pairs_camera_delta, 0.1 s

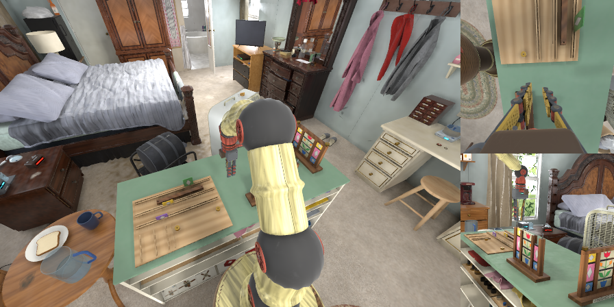R -3 94 932, 1 72 69, -40 -63 67, 24. Base. Camera 953, 0 -72 -69

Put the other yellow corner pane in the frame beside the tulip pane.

position x=-52 y=+23 z=+9 rotation rx=+0.1 ry=-0.4 rz=+0.4 | base forward=+0 left=+0 turn_left=+0.0
